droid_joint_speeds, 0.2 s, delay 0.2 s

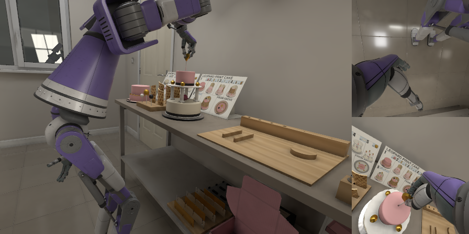R joints 136 2 -93 82 79 -90 87, 519 106 1168, -4 0 -100, 99 -13 -4, 4, tips 15 35 125, 24 53 126, 6 55 126, -10 43 56. L joints -20 18 -3 51 65 -43 -14, -192 225 534, -69 -61 -40, -40 -14 90, 96, tips 15 12 123, 21 -106 124, 4 -106 125, -13 -107 122. Torso joints 460. Base. Camera -201 -831 1079, 56 79 -24, 82 -57 6

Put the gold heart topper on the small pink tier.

[-0.11, 0.05, -0.04, 0.10, -0.08, 0.07, 0.09, 1.00, 0.000, 0.000, 0.000, 0.000, 0.000, 0.000, 0.000, 0.000, 0.000, 0.000, 0.000, 0.000, 0.00, 0.00, 0.00, 0.00, 0.00, 0.00, 0.00, 0.00, 0.000, 0.000, 0.000, 0.000, 0.000, 0.000, 0.000, 0.000, 0.000, 0.000, 0.000, 0.000, 0.000, 0.000, 0.000, 0.00]
